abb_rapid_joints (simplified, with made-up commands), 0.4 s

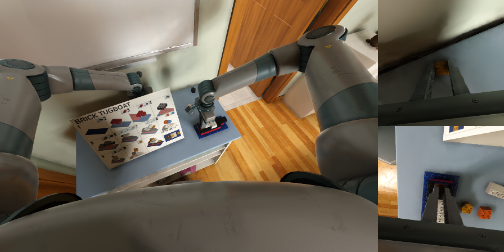R joints 87 27 -120 115 73 -63 -14, 486 -109 67, 0 0 -100, 96 28 0, 12. L joints 81 30 -118 84 64 -50 72, 712 219 17, 31 2 -95, 6 -100 0, 31. Torso joints 772. Base. Head -5 61. Camera 122 -5 719, 49 -4 -87, -9 -100 0
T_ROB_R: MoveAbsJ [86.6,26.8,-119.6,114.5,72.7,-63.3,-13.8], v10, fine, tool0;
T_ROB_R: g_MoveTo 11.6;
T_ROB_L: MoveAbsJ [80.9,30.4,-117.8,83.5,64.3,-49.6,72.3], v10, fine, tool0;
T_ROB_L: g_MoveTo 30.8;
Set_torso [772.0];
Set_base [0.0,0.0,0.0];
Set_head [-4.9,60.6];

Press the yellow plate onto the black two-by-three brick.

T_ROB_R: MoveAbsJ [91.0,30.3,-118.4,112.3,79.3,-63.9,-22.2], v150, fine, tool0;
T_ROB_L: MoveAbsJ [83.7,27.5,-118.6,84.9,65.3,-50.8,70.3], v100, fine, tool0;
T_ROB_L: g_MoveTo 20.7;
Set_base [0.0,0.1,0.0];
